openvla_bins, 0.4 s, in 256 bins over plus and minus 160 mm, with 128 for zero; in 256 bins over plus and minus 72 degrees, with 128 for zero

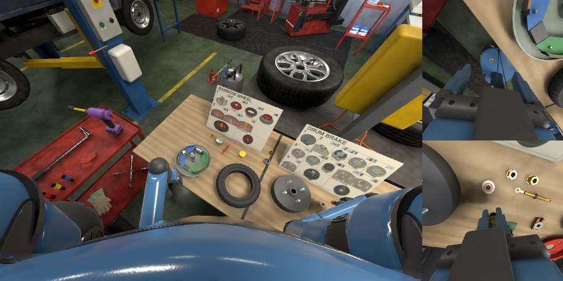R 599 348 741, 1 53 85, 99 12 -9, 17. L -206 222 790, 0 53 85, 99 -11 7, 94. Base. Camera 892, 0 -53 -85

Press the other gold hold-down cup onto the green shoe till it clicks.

79 98 128 127 120 117 0 128 128 128 128 128 128 255 128 128 128
